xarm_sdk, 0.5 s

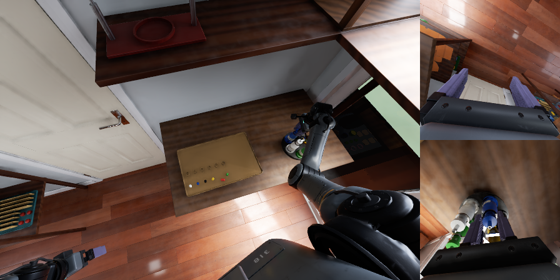R 298 -692 144, 0 0 -100, 84 -54 0, 33. L 301 438 252, 0 0 -100, 0 100 0, 94. Base. Head -31 66. Camera 211 -31 942, 35 -22 -91, -52 -85 0
right.set_servo_cartesian([298.5, -692.0, 144.1, 179.9, 0.1, 57.0])
right.set_gripper_position(296)
left.set_servo_cartesian([301.2, 437.7, 252.1, 180.0, 0.0, 180.0])
left.set_gripper_position(850)
base.move(0.0, 0.0, 0.0)
head.move(-31.4, 65.6)

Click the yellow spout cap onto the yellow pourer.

right.set_servo_cartesian([299.1, -691.1, 155.3, 179.9, 0.0, 57.5])
right.set_gripper_position(354)
left.set_servo_cartesian([301.2, 437.6, 251.9, 180.0, 0.0, 180.0])
head.move(-31.3, 65.6)
